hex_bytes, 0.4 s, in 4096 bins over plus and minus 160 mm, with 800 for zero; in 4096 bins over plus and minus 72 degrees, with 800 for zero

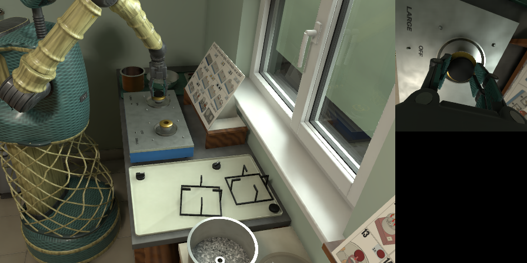R -156 855 1579, 0 100 1, 98 -1 22, 53. Base. Camera 1006, 3 57 82, 100 -5 0

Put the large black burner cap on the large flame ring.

80080282A80080080095D800800800
